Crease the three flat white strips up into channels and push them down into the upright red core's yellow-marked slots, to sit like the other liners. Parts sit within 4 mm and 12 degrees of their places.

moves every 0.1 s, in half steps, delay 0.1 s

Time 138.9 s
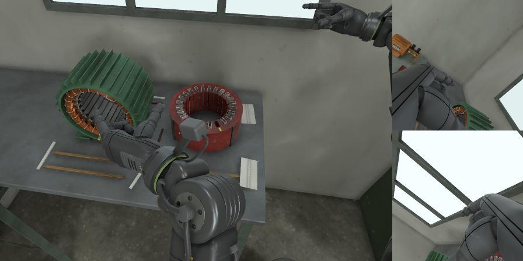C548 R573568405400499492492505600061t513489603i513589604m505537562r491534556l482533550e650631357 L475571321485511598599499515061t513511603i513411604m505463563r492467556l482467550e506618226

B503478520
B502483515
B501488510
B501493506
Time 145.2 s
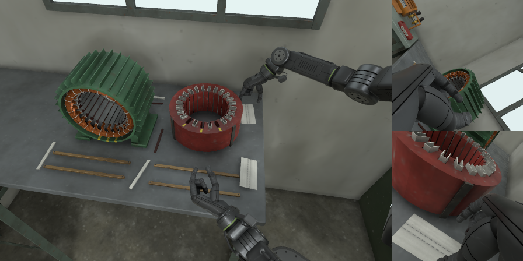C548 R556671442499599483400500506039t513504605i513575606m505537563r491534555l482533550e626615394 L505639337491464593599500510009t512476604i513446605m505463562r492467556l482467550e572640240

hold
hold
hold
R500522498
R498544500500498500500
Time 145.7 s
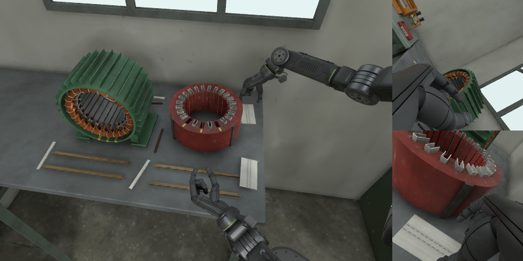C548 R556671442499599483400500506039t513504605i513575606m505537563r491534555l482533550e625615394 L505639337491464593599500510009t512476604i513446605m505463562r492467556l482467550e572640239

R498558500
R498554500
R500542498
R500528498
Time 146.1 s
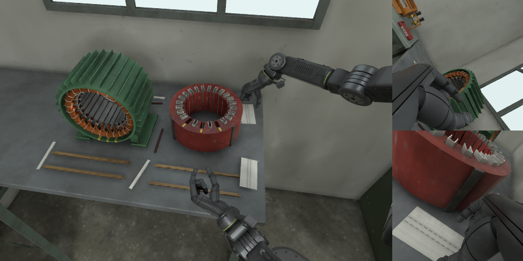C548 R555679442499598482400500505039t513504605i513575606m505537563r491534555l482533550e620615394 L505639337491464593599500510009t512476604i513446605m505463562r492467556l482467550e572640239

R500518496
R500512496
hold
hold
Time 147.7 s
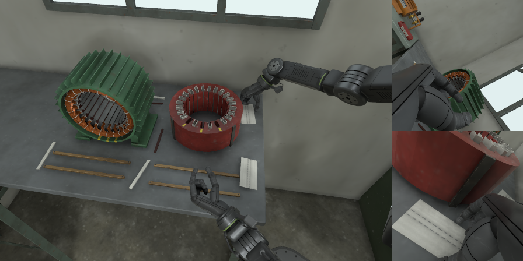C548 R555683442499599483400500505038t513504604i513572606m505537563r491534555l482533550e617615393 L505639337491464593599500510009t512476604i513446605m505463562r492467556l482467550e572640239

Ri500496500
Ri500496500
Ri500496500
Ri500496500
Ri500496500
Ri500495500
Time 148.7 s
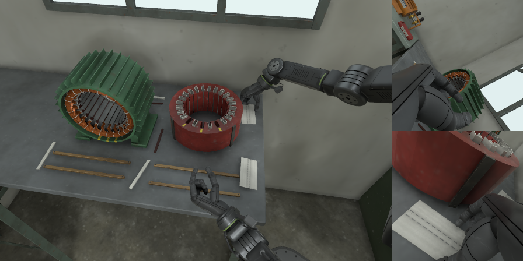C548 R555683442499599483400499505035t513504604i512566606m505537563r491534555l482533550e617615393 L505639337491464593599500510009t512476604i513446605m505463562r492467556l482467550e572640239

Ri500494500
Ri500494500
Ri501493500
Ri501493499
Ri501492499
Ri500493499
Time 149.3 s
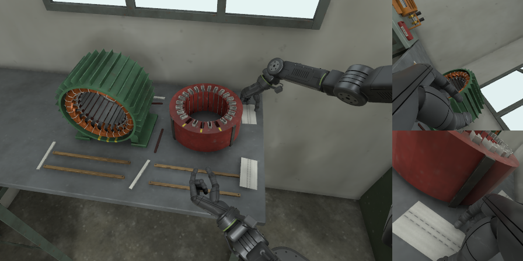C548 R555683442498599483400499505033t513503604i513562606m505537563r491534555l482533550e617615393 L505639337491464593599500510009t512476604i513446605m505463562r492467556l482467550e572640239

hold
Rt500503500i500499500
Rt500506500i500497499m500500498r500500499l501500498
Rm500500497r500500498
hold
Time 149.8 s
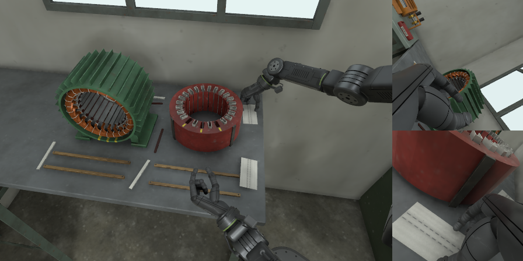C548 R555683442499599483400500505031t513504604i513558605m505537562r491534555l482533550e617615393 L505639337491464593599500510009t512476604i513446605m505463562r492467556l482467550e572640239

Rm500500497r500500498l500500498
Rr500500498l500500498
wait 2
R502496498
R502488498
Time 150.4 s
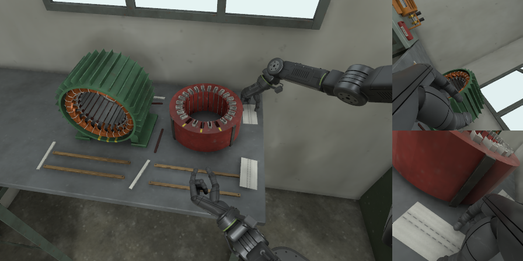C548 R555683442499599483400500505031t513504604i513558605m505537558r492534552l482533547e617615393 L505639337491464593599500510009t512476604i513446605m505463562r492467556l482467550e572640239

R502476498
R502462498
R502448496
R500438496
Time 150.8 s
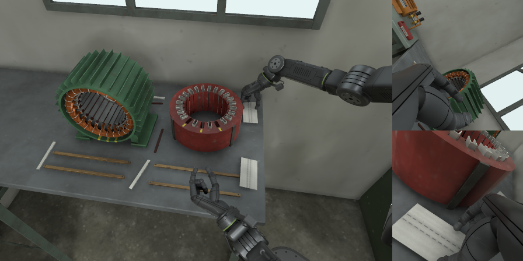C548 R555680442499599483400500505031t513504604i513559605m505537558r492534552l482533547e619615393 L505639337491464593599500510009t512476604i513446605m505463562r492467556l482467550e572640239

R500450498
hold
hold
hold
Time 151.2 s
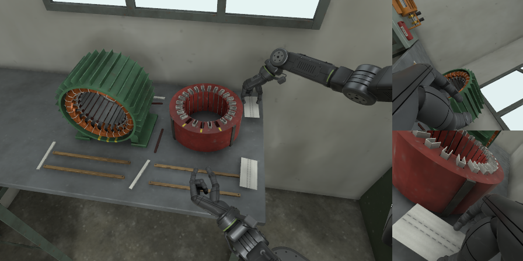C548 R555673442499599483400500505031t513504604i513559605m505537558r492534552l482533547e624615394 L505639337491464593599500510009t512476604i513446605m505463562r492467556l482467550e572640239

hold
R501478490496500500500 L505504514
R503456482492498500500 L512508535
R504434464488496499500 L521514561
R505422446486496499500e555486513 L527518582
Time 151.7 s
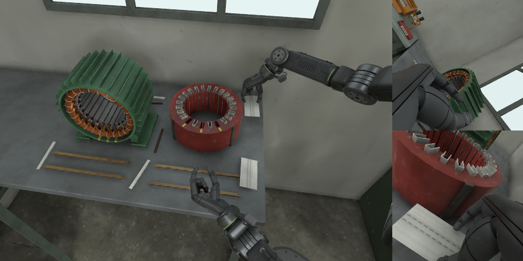C548 R555670441499598481400500505031t513504604i513559605m505537558r492534552l482533547e625615394 L506640339491464593599500510009t512476604i513446605m505463562r492467556l482467550e572641241

R506418424482496501500e571474518 L533520596e495506584
R505418406478494501500e577462524 L536522602e481504583
R502426392476494501500e565468516 L534522598e470500576
R495430386474494499500e549476511 L531520588498500500500e464498570
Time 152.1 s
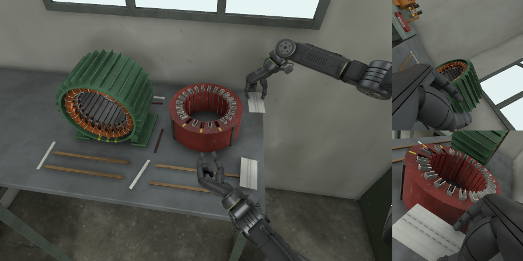C548 R556657431500596473400500502031t513504604i513559605m505537558r492534552l482533547e636612397 L510643354490463593599500510009t512476604i513446605m505463562r492467556l482467550e571642254

R485436383474494499500e533478510 L524516571e467496558
R475438384474492501500e514484509 L517512553e471496546
R462444388472492500500 L510508533e480498529
R448448393472492500500e470500506 Le489498515
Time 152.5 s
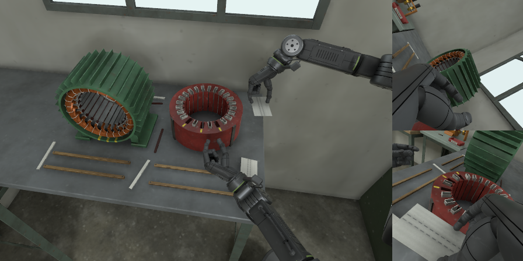C548 R553645410501591459400501498031t513504604i513559605m505537558r492534552l482533547e643607399 L515646368490464593599500511010t512476604i513446605m505463562r492467556l482467550e565641265

R429454402470492500500e446502507
R415462411470492500500e424506504
R400472424470492500500e404506501
R389482438472494500500e388504496
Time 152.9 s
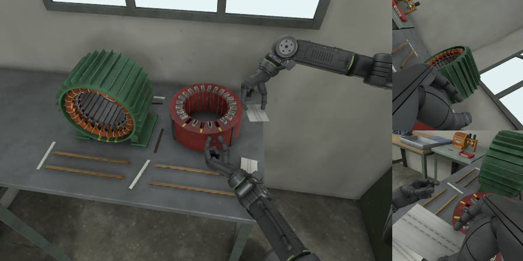C548 R544639396503585447400500494031t513504604i513559605m505537558r492534552l482533547e636608400 L515647369490464593599500510010t512476604i513446605m505463562r492467556l482467550e565641266

R381494451474494501500e375504485
R380508461474494501500e367498478
R389524472476494501500e371492473
R407540479478494501500e382492463
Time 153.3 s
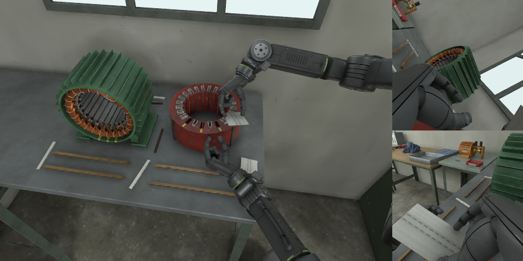C548 R526637387506575434401500490031t513504604i513559605m505537558r492534552l482533547e616609398 L515647369490464593599500510010t512476604i513446605m505463562r492467556l482467550e565641266

R435548486484496501500e406496463
R463548490488498501500e434500468
R484534495
hold
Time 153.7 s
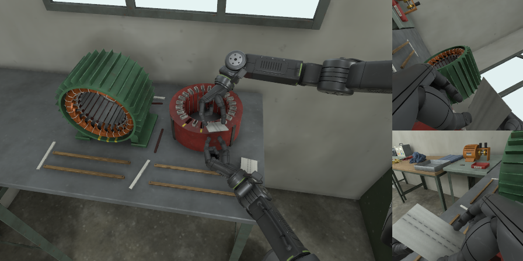C548 R512644384509566425401498487031t513504604i513559605m505537558r492534552l482533547e599608392 L515647369490464593599500510010t512476604i513446605m505463562r492467556l482467550e565641266

R500506498 L502498498
hold
hold
hold
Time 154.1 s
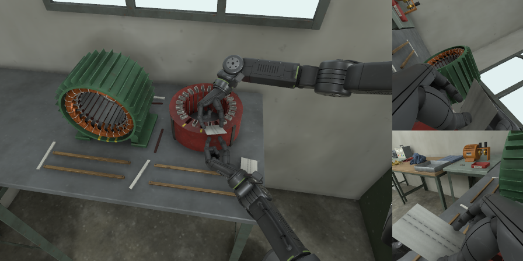C548 R512646384508566425401498487031t513504604i513559605m505537558r492534552l482533547e598608391 L515647369490464593599500510010t512476604i513446605m505463562r492467556l482467550e565641266

R498510500502500502500
R496520502
R496524502
R498520500
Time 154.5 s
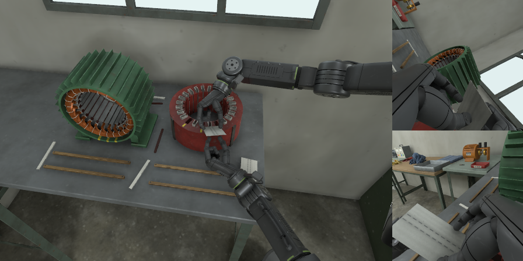C548 R512648385508566425401497487031t513504604i513559605m505537558r492534552l482533547e597608391 L515647369490464593599500510010t512476604i513446605m505463562r492467556l482467550e565641266

R500512498
R500506498m500500499r500501499
Rt500501501i500503501m500500501r500501500
Rt500494501i500517502m500500502r500500502l500500501
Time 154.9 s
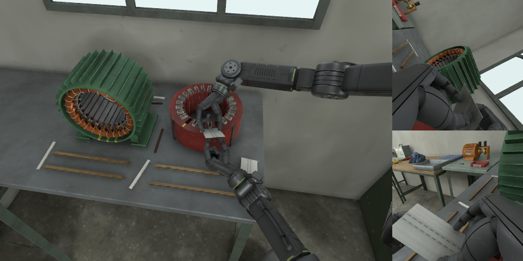C548 R511650385508566426401497487031t513504604i513559605m505537558r492534551l482533547e596608389 L515647369490464593599500510010t512476604i513446605m505463562r492467556l482467550e565641266

Rt500489500i500523501m500500504r500500503l500500502
Rt500489499i500522499m500500504
Rr500500502
Rm500500501r500500502l500500501
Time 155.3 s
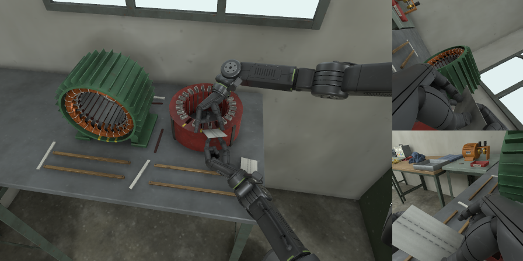C548 R511651385508566426401497487052t513495605i512582606m505537562r492534554l482533549e595608389 L515647369490464593599500510010t512476604i513446605m505463562r492467556l482467550e565641266

hold
hold
R502488506l501500501
R503476512t500504500i500498500
R518470507504500496500t500504501
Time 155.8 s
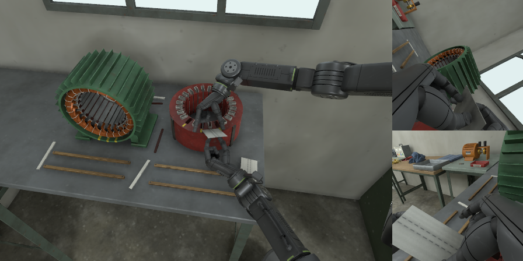C548 R511650385508566426401497487055t513493604i512585605m505537562r492534556l482533550e595608389 L515647369490464593599500510010t512476604i513446605m505463562r492467556l482467550e565641266

R534470494506498494500t500510502i500492502m500500499r500500499l500500499
R549474483508496492500t500502500i500498500m499500500r500499500l500499500e564502532
R557476477507496490500t500506500i500494501m500500499r500500499l500500499e568494536
R560476475507494490500t500511500i501489501m500500497r500500498l500500498e564488534
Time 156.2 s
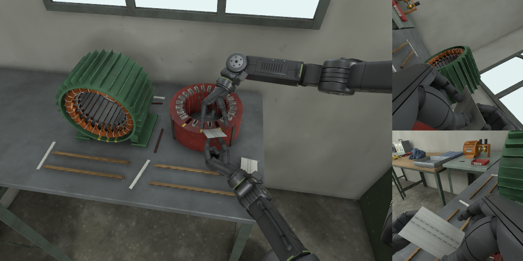C548 R516645385510569428401500486045t513500605i512579607m505537562r492534555l482533550e601608393 L515647369491464593599500510010t512476604i513446605m505463562r492467556l482467550e565641266

R556478475507494490500t500517500i501485500
R539490476t500495499i500508497m500500501r500500501l500500501
R523506477502498496500t500496500i500511499m500500502r500500501
R509514480t500502499i499502498m500500503r500500502
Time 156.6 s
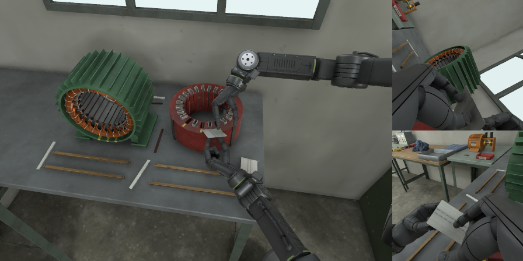C548 R525643382515571431401505484032t513508605i513568608m505536561r492534554l482533549e612606398 L515647369491464593599500510010t512476604i513446605m505463562r492467556l482467550e565641266

R503514486t500503499i500500498
R501508490t500497499i500504498
Rt500488499i500511498
R502502494i500510499 L504494498
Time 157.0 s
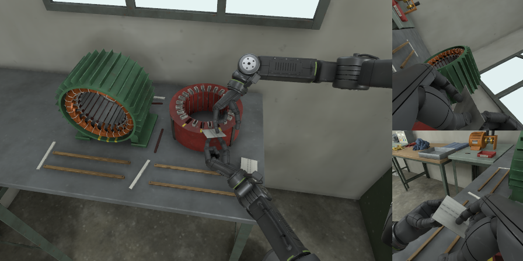C548 R525645380516571431402506484039t513504604i513576606m505537563r492534556l482533550e613608398 L515647369490464593599500510009t512476604i513445605m505463562r492467556l482467550e565641266

Rt500494500i500507499 L506488502e496500500
Ri500505499 L508484504e494500502
L508482506e492500502
L506484506e494500504
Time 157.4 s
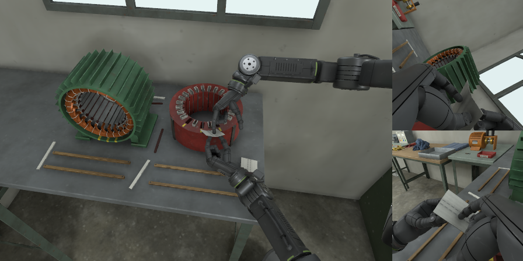C548 R525645380515571431401506484048t513498604i513582605m505537563r492534556l482533550e613608398 L516645370490465593599500510010t512476604i512445605m505463562r492467556l482467550e564641265

Ri499501500 L504484508e492500506
Ri499500500 L502484508t501500500e490500505
Ri499499501 L502484508t502500500e488500505
L500484508e488498505
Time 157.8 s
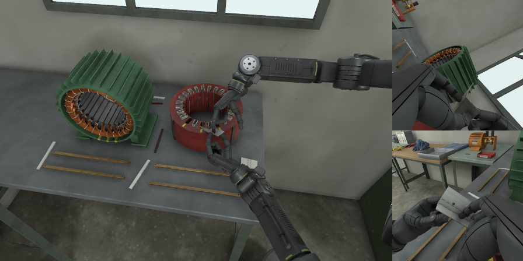C548 R525645380515571431401505484049t513498604i513583605m505537563r492534556l482533550e613608398 L517643371490465593599500510010t512476604i512444605m505463562r492467556l482467550e564641266

Ri499498501 L500484506t502501500e488498505
Le490498505
R500502494i499498500
R500494502i499498500 L500494502t504500501i501502500
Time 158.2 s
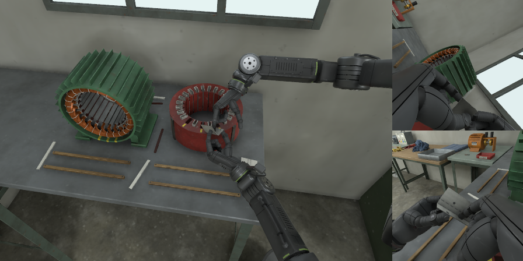C548 R525645380514571431401505484048t513499604i513582606m505537563r492534556l482533550e613608398 L517642372490465593599500510011t511477604i512444605m505463562r492467556l482467550e562641266

R499482510i499498500 Lt503498500i501503499
R499468520i499498500 Lt502492498i501508498m500500499r500500499l500500499
R498456528 Lt500491498m500500497r500500498l501500498
R498450530e489466519 Lt500493498i501506498r500500497
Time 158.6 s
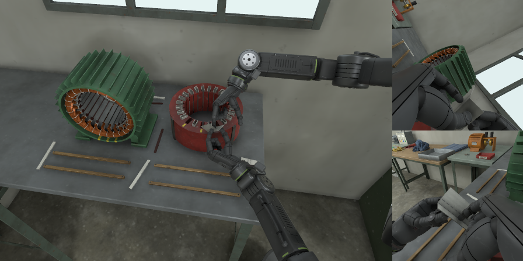C548 R525642383515571431401506484047t513499604i512580606m505537563r492534556l482533550e613606398 L516641373490464593599500510005t513474604i513449604m505463562r492467555l482467550e562641266

R500454528500500500500t500503500i501498500e493464522 Lt500495499i500504499m500500497l501500498
R504466530496506506500t500505500i501496500e507476516 Lt500502502i500498502m500500502r500500502l500500502
R512478537489512511500e522492509 Lt499502502
R525486560483522517500t500504500i500497500 Lt500501502i500499502
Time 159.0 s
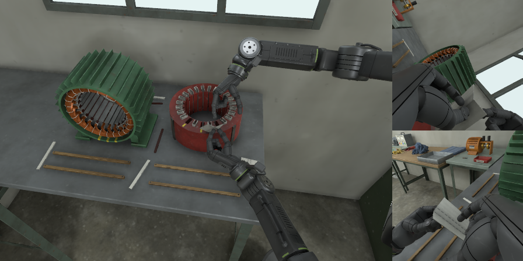C548 R525635388514570430401504485042t513502604i513577606m505537563r492534556l482533550e612602401 L516641373490464593599500510000t513470604i514452604m506463560r492467554l482467549e562641266

R533488580479528523500t500510500i500491500m500500498r500500498l500500499 Lt500496500i500503500
R542488599477530525500t500503500i500497500m500500499r500500499l501500500 Lt500495500i500505500
R544486605476532527500t500498500i500501500m500500501r499500500 Lt500495500i500505500
R541488596477530525500m500500501r500500501l500500501 L500494492t500496500i501504500
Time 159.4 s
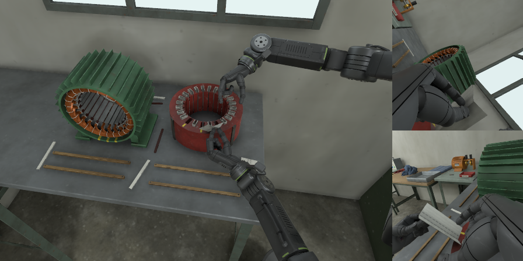C548 R530632403491560421401489503034t513507605i513572606m505536562r492534555l483533550e621603402 L517641373491464593599500510000t513467605i514454606m505463562r492467556l482467550e562641266

R535490582479528523500 L501490488t500498499e495502490
R527492560483522519500 L501484482t501490496i502510496m500500499r500499498l500500499e493504484
R518494539487518515500 L501480482t502484493i503516493m500500497r500500497l501500498e493504482
R511496519 L501474484t502482493i503518492e499502484
